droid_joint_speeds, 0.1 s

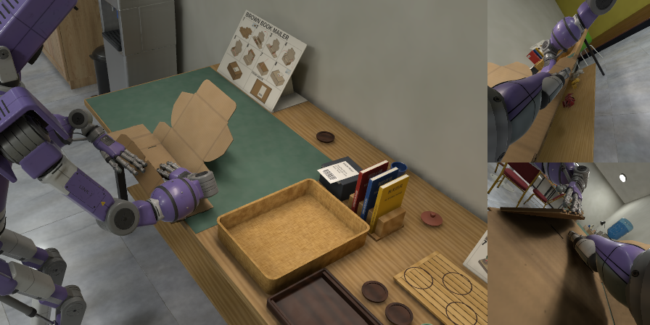R joints 55 21 -18 66 85 -83 -100, 509 -106 759, 14 37 -92, -18 92 35, 29, tips 52 104 75, 25 143 98, 4 153 102, -17 145 97. L joints 17 13 -10 124 49 -73 -46, 366 43 797, 13 -23 -96, -43 86 -27, 29, tips 55 -104 74, 26 -142 99, 4 -153 101, -18 -148 93. Torso joints 421. Base. Camera -90 -1296 1894, 47 64 -60, 82 -57 4

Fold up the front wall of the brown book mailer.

[0.00, 0.00, 0.00, 0.00, 0.00, 0.00, 0.00, 0.68, -0.015, 0.007, -0.011, 0.002, 0.011, -0.011, 0.000, 0.000, 0.000, 0.000, 0.000, 0.000, 0.00, 0.00, 0.00, 0.00, 0.00, 0.00, 0.00, 0.70, 0.000, 0.000, 0.000, 0.000, 0.000, 0.000, 0.000, 0.000, 0.000, 0.000, 0.000, 0.000, 0.000, 0.000, 0.000, 0.00]
